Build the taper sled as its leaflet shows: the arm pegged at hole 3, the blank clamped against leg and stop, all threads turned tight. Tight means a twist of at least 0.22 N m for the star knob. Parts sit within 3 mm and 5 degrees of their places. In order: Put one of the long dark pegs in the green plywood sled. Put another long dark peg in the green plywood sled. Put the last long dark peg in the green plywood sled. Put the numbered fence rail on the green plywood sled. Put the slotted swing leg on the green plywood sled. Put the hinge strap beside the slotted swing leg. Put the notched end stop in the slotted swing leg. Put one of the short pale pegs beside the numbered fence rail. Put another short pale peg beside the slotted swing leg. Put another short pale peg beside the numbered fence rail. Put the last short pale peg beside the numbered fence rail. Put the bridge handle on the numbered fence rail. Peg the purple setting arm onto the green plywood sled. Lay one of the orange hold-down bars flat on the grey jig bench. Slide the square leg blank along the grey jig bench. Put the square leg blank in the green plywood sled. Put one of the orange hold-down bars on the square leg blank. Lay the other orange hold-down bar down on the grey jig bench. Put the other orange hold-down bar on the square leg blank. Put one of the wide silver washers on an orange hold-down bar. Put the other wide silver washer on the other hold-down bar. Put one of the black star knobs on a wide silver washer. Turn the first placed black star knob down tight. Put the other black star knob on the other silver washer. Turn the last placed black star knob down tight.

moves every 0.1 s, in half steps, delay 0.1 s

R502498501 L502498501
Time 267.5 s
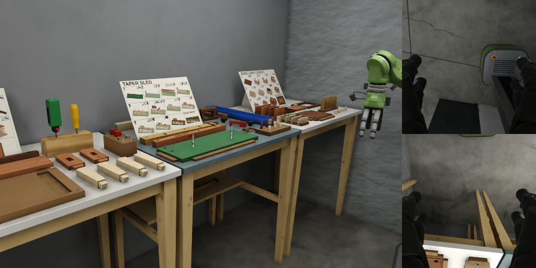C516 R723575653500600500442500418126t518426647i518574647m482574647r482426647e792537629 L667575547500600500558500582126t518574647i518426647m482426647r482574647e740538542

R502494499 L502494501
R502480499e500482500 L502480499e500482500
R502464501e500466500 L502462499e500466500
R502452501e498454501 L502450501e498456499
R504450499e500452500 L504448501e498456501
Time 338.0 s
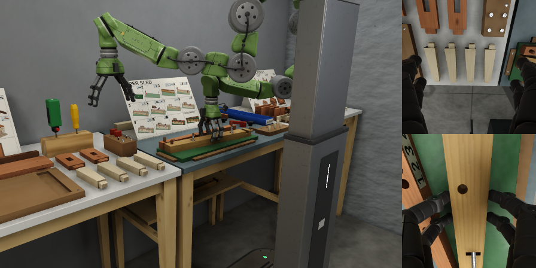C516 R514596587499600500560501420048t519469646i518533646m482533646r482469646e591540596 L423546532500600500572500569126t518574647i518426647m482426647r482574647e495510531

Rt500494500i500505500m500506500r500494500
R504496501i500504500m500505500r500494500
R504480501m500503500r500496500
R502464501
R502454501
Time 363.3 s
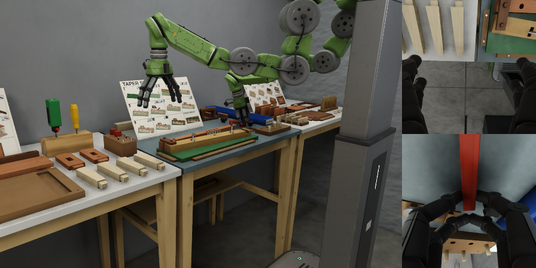C516 R564599676531595503531487594012t519487646i518514646m482505643r482495643e606519631 L467546530500600500572500570126t518574647i518426647m482426647r482574647e539510529

R502452484502502501500m500487494r500513494
R504450466500508500500
R503460437498516499500t500515493i500480491
R503474409498522499500m500488494r500512494
R504482399498524499500t500514494i500481492m500489495r500511495
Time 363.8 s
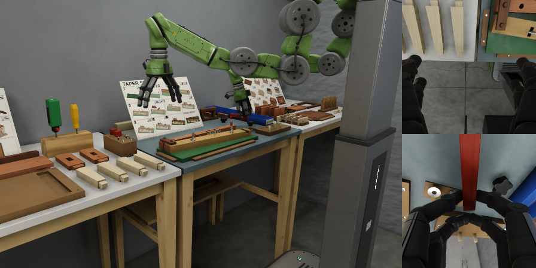C516 R563588668530595502537487592012t519487646i518514646m482506643r482495643e609516626 L467546530500600500572500570126t518574647i518426647m482426647r482574647e539510529

R504484397498524499500
R504484397496524499500i500482492
R502484399496526501500
R502484399496526501500m500490495r500510495
R504484397496524499500
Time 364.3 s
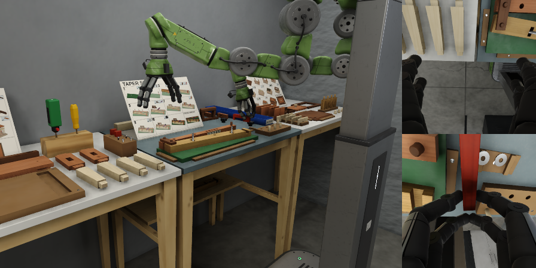C516 R563583640528596494557488582012t519486646i518514646m482506643r482494643e617518613 L467546530500600500572500570126t518574647i518426647m482426647r482574647e539510529

R502484397498526499500
R502486399498526499500
R504500405496522499500
R505514418496518499500
R503528451498512499500
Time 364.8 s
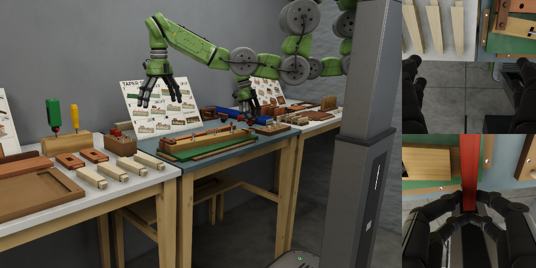C516 R563581611526596486574489566012t519487646i518514646m482506643r482494643e622520604 L467546530500600500572500570126t518574647i518426647m482426647r482574647e539510529

R502532480498506501500
R502522494
hold
hold
R504498499
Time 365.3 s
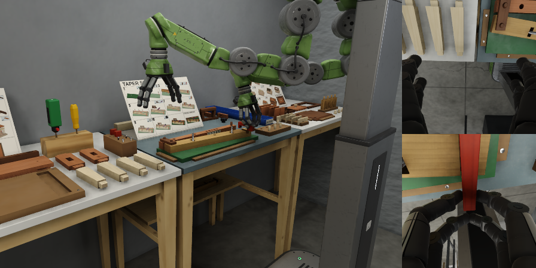C516 R563586606525596484577490563012t519487646i518514646m482506643r482494643e624525602 L467546530500600500572500570126t518574647i518426647m482426647r482574647e539510529

hold
R502502501500502500500
R501506502498504499500
R501508502
R502508501
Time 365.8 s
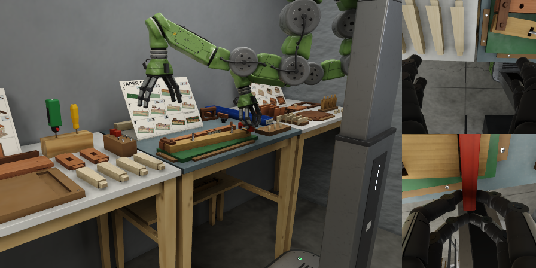C516 R563587606525595483578490562012t519487646i518514646m482506643r482494643e623526603 L467546530500600500572500570126t518574647i518426647m482426647r482574647e539510529

R502510501
R504510499
R504510499
R502510499
R502510501
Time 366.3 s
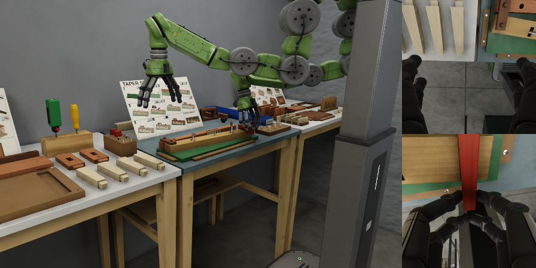C516 R563590606525595483578490562012t519486646i518514646m482506643r482494643e623527603 L467546530500600500572500570126t518574647i518426647m482426647r482574647e539510529

R502510501
R504510501
R504510501
R502510501
R502510499
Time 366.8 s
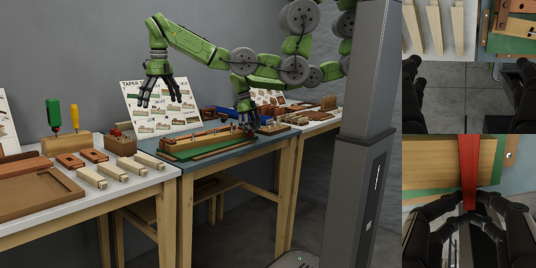C516 R563593606525595483578490562012t519486646i518514646m482506643r482494643e623529603 L467546530500600500572500570126t518574647i518426647m482426647r482574647e539510529

R504510499
R504508499
R504506501
R504504501
hold
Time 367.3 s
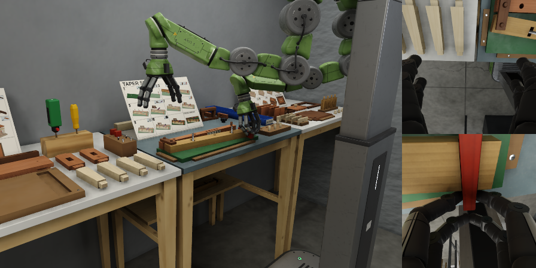C516 R563595606525595483578491562012t519487646i518514646m482506643r482494643e623530603 L467546530500600500572500570126t518574647i518426647m482426647r482574647e539510529

hold
Rt500507498i500491497m500495498r500505498
R504502501t500499500i500499500m500499500r500501500
Ri500501500m500501500r500499500
Rt500498500i500501500m500502500r500498500
Rt500498500i500502500m500502500r500498500
Rt500498500i500503500m500503500r500497500
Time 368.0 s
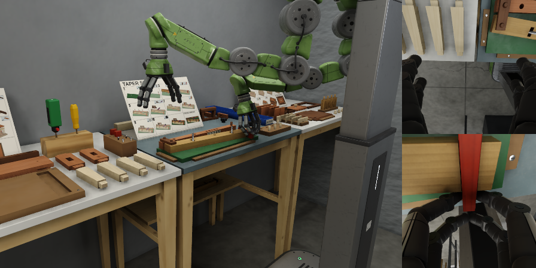C516 R563595606525595483578490562016t519484647i518516646m482507644r482493644e623530603 L467546530500600500572500570126t518574647i518426647m482426647r482574647e539510529

Rt500493500i500507500m500510501r500490501
R502494499t500495500i500505500m500512502r500488502
R502482499m500510502r500490502
R502468501m500506501r500494501
R502464501m500503501r500496501
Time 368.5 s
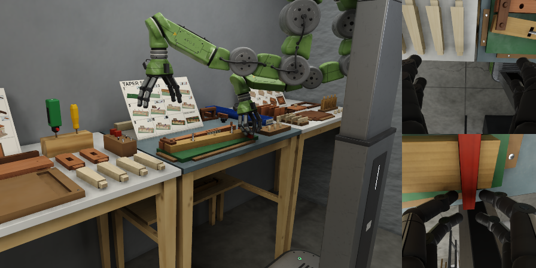C516 R563594606525595483578490562028t519478647i518522646m482517645r482483645e623530603 L467546530500600500572500570126t518574647i518426647m482426647r482574647e539510529

R504468499m500502501
R504480499
Rm500501500
hold
R502500501
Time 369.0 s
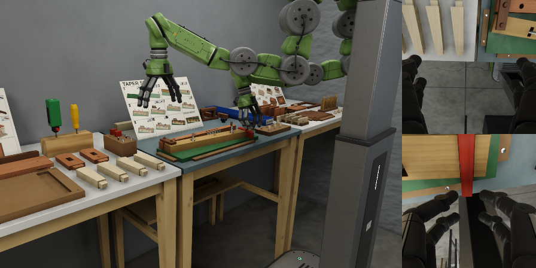C516 R563587606525595483578491562028t519478647i518522646m482522647r482478647e623526603 L467546530500600500572500570126t518574647i518426647m482426647r482574647e539510529

hold
hold
B500502500
B499508500
B498517500
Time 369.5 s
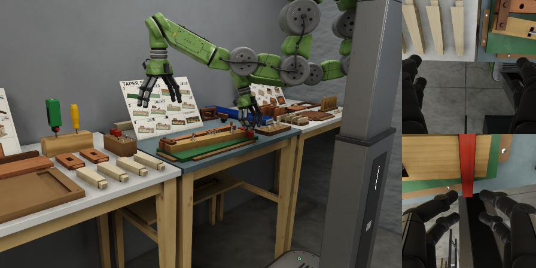C516 R563587606525595483578491562028t519478647i518522646m482522647r482478647e623526603 L467546530500600500572500570126t518574647i518426647m482426647r482574647e539510529

B498527500
B498536500
B497542500
B496547500
B496551500
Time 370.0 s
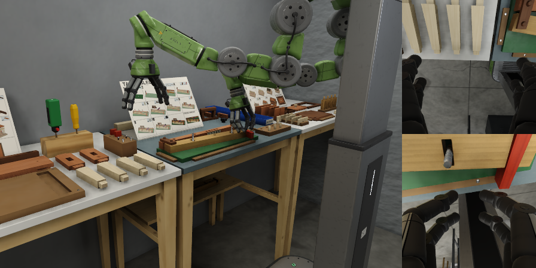C516 R552587595525595483578491562028t519478647i518522646m482522647r482478647e613526591 L457546518500600500572500570126t518574647i518426647m482426647r482574647e529511517

B495554500
B495554501
B496553501
B496551500
B496547500
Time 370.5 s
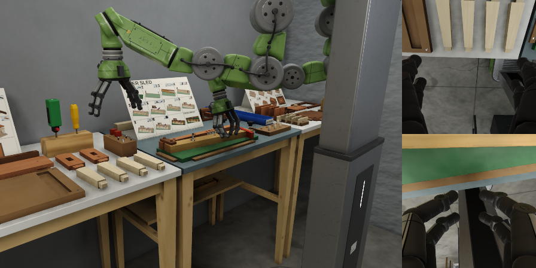C516 R531587570525595483578490562028t519478647i518522646m482522647r482478647e593526569 L435546493500600500572500570126t518574647i518426647m482426647r482574647e509510495

L505496504 B497541500
B497534500
B498527500
B499518500
B499508500
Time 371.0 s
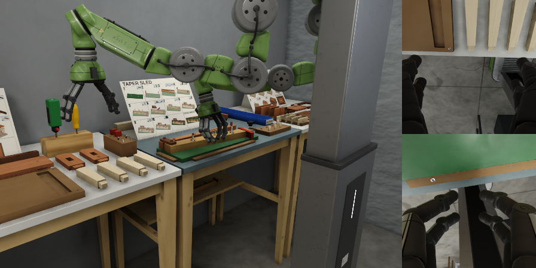C516 R518587555525595483578490562028t519478647i518522646m482522647r482478647e579526553 L422546479500600500572500570126t518574647i518426647m482426647r482574647e496510479

hold
hold
hold
hold
hold
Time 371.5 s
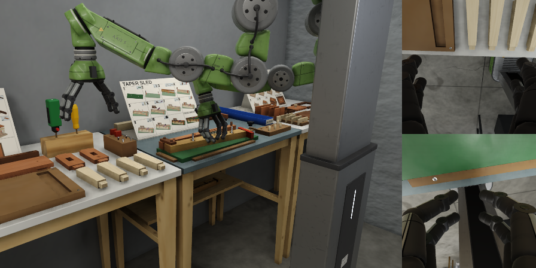C516 R518587555525595483578491562028t519478647i518522646m482522647r482478647e578526551 L422546479500600500572500570126t518574647i518426647m482426647r482574647e494510477

hold
hold
hold
hold
R507480504t500502500i500499500m500499500r500501500
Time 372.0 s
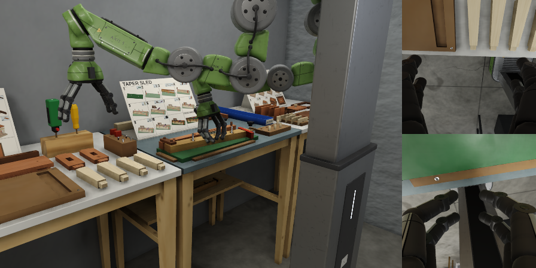C516 R517587554525595483578490562028t519478647i518522646m482522647r482478647e578526551 L422546478500600500572500570126t518574647i518426647m482426647r482574647e494510477

R513462512500504500500t500503499i500497499m500497499r500503499
R531464536500510500500t500510497i500487496m500486496r500514496
R553478563499518498500t500501500i500499500m500499500r500501500
R565492579499524498500t500507498i500491497m500491497r500509497
R570500584499528496500t500496501i500504502m500504502r500495502e537502517
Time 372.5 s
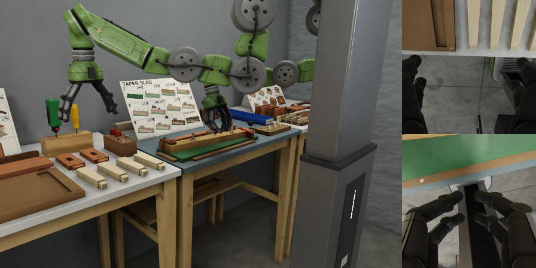C516 R525580564523595480584491554016t519484646i518516645m482516645r482484645e583522553 L422546478500600500572500570126t518574647i518426647m482426647r482574647e494510477

R572504585499534496500t500497501e532506518
R570506584500540494500m500505502r500495502e528504518
R570506584500550492500
R568506584502556492500
R564506576502562492500
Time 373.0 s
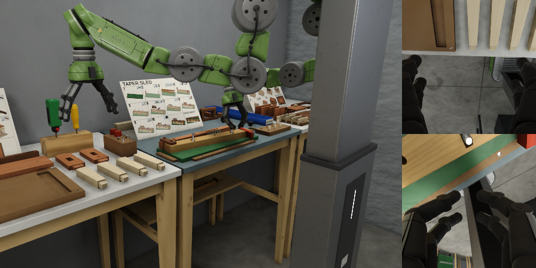C516 R544581587518594471598487517021t519481646i518518646m482518646r482481646e593523557 L422546478500600500572500570126t518574647i518426647m482426647r482574647e494510477

R561504571503568490500
R553502563503570490500
R545504552503570490500
R541504547503568490500
R539502544503568490500e514508510
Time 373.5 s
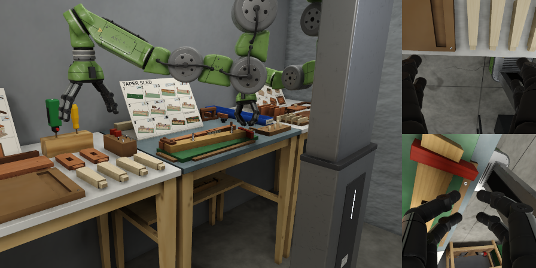C516 R556583603505594465590481461021t519481647i518519646m482519646r482481646e598527562 L422546478500600500572500570126t518574647i518426647m482426647r482574647e494510477

R538500542505568489500e512502508
R539502540506570487500e513504504
R539502540506568487500e512506503
R538502542507568490500e512510503 Le498498501
R536502541508568488500
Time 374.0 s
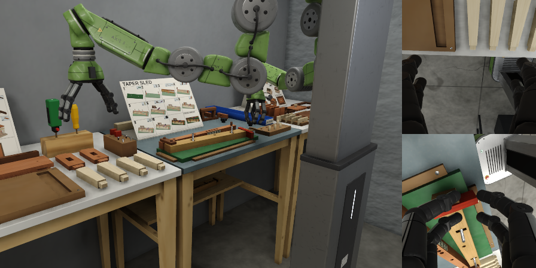C516 R567583616492595471539476411021t519481647i518519646m482519646r482481646e602529564 L422546478500600500572500570126t518574647i518426647m482426647r482574647e494510477

R536502541508568488500
R536502541508568488500
R537502539508568486500
R536500541508568486500
R537502539508568486500
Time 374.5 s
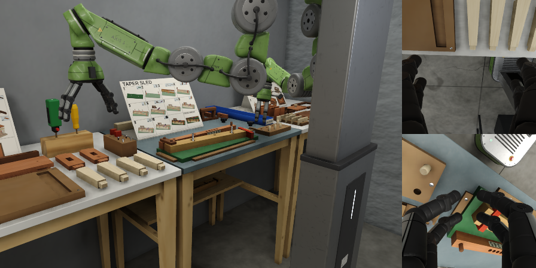C516 R576584627488598483480481404021t519481647i518519646m482519646r482481646e604534565 L422546478500600500572500570126t518574647i518426647m482426647r482574647e494510477

R534502541508568486500
R534502541508566486500
R535502539509564484500
R531504536508560486500
R522512525507544490500
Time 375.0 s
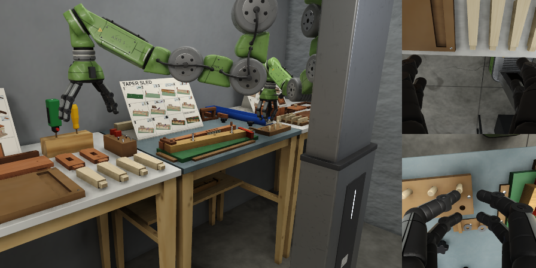C516 R585585639496600496424494435021t519481647i518519646m482519646r482481646e604539568 L422546478500600500572500570126t518574647i518426647m482426647r482574647e494510477

R515518515506526493500
R507514506
R504504501500502500500
R502500499
hold
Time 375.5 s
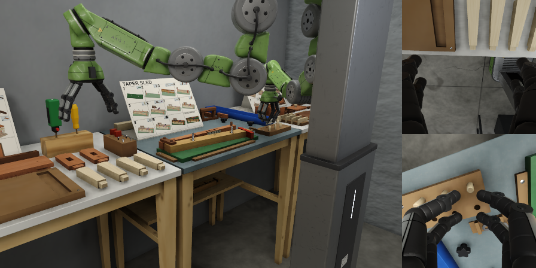C516 R588588643500600500411500454021t519481647i518519646m482519646r482481646e604542570 L422546478500600500572500570126t518574647i518426647m482426647r482574647e494510477

hold
hold
R501498498
hold
R501500498
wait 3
R502516501
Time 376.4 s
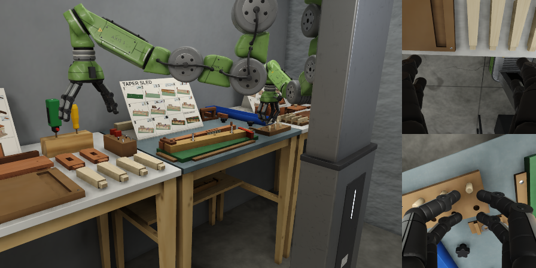C516 R588588643500600500411500454021t519481647i518519646m482519646r482481646e604542570 L422546478500600500572500570126t518574647i518426647m482426647r482574647e494510477

R502532499
R501534498
R502528499
R502516499
hold
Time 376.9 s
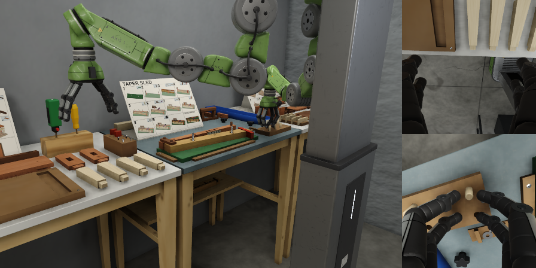C516 R588594643500600500411500454021t519481647i518519646m482519646r482481646e604545569 L422546478500600500572500570126t518574647i518426647m482426647r482574647e494510477

hold
Rt500503500i500498500m500498500r500502500
Rt500505500i500496500m500496500r500504500
Rt500505500m500496500r500504500
Rt500505500i500496500m500496500r500504500
Rt500505500i500496500m500495500r500504500
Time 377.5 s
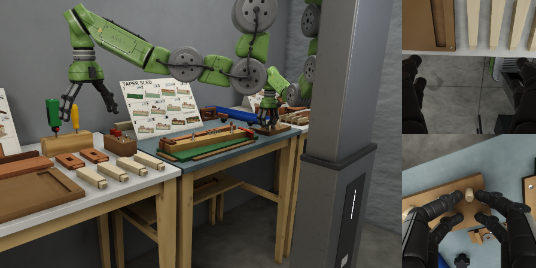C516 R588596643500600500411500454014t519485647i518516646m482516646r482484646e604545569 L422546478500600500572500570126t518574647i518426647m482426647r482574647e494510477

Rt500505500i500496500r500504500
Rt499500500i500501500m500495500r500505500
Rt500499500m500495500r500505500
Rm500495500r500505500
Rm500495500r500505500
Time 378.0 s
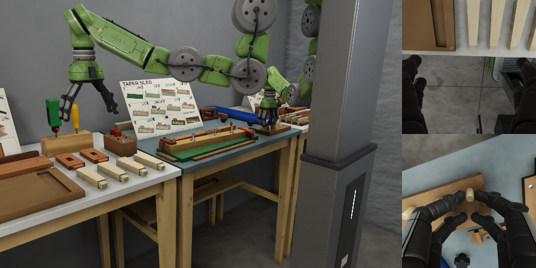C516 R588596643500600500411500454011t518488647i518515647m482509647r482490647e604545569 L422546478500600500572500570126t518574647i518426647m482426647r482574647e494510477

Rt500503499i500496499m500497499r500503499
Rt500509497i500488496m500490495r500510495
Rt500506500i500495500m500497500r500503500
Rt500505498i500494498m500493497r500507497
Rt500510495i500486494m500485493r500515493
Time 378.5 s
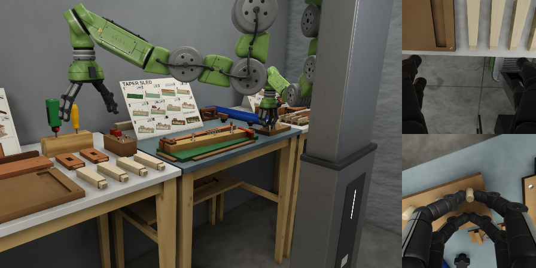C516 R588596643500600500411500454008t518490647i518514647m482506646r482494646e604545569 L422546478500600500572500570126t518574647i518426647m482426647r482574647e494510477

Rt500514492i500478489m500478488r500522488
hold
Rt500514493m500478488r500522488
hold
hold
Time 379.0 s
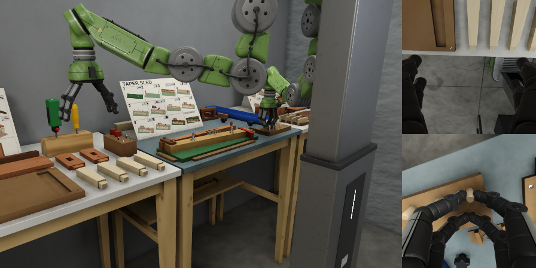C516 R588596643500600500411500454006t518491646i518513646m482505646r482495646e604545569 L422546478500600500572500570126t518574647i518426647m482426647r482574647e494510477

R502480499
R502462499
R502454499
R497452497
R474456490500498500500
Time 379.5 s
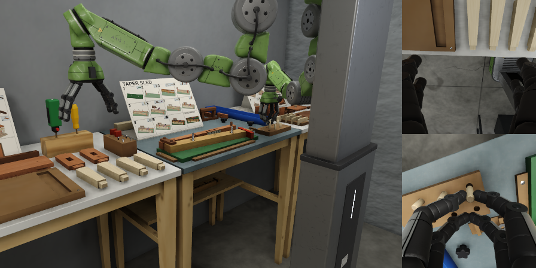C516 R588589643500600500411500454006t518491646i518513646m482505646r482495646e604543569 L422546478500600500572500570126t518574647i518426647m482426647r482574647e494510477

R447466483500494500500
R422480474500488500500
R407492467500486500500
R402496466499486502500
R402496466499486502500
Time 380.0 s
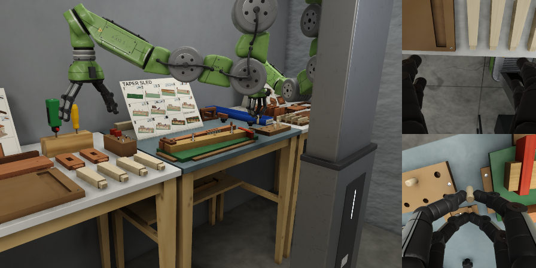C516 R569581637501600501416501446006t518491646i518513646m482505646r482495646e600540569 L422546478500600500572500570126t518574647i518426647m482426647r482574647e494510477

R400496465499486502500e466488503
R402496466499486502500e463486506
R402496466499486502500e458492509
R402498466499486502500
R401496468499486502500
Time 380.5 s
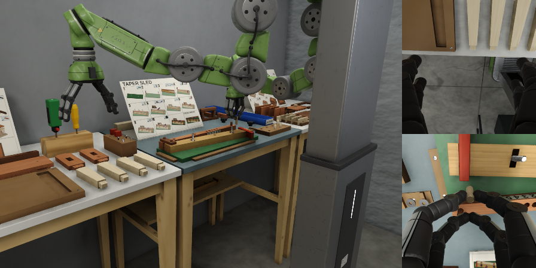C516 R541581627501600501424501435006t518491646i518513646m482505646r482495646e590538570 L422546478500600500572500570126t518574647i518426647m482426647r482574647e494510477

R402496466499486502500
R405496467499486502500
R413498471499486504500
R440508479499490504500
R468516489
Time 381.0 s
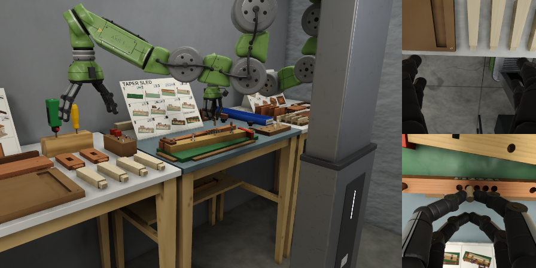C516 R515580619501600500433500426006t518491646i518513646m482505646r482495646e575535573 L422546478500600500572500570126t518574647i518426647m482426647r482574647e494510477

R490512497501498502500
hold
R504500501
hold
hold
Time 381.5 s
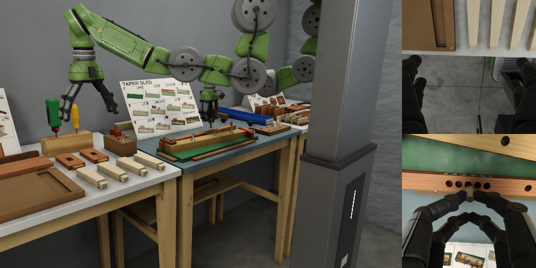C516 R512583618500600500434500425006t518491646i518513646m482505646r482495646e573535572 L422546478500600500572500570126t518574647i518426647m482426647r482574647e494510477

R504502499
R506508500
R509510498
R509510498
R506510500
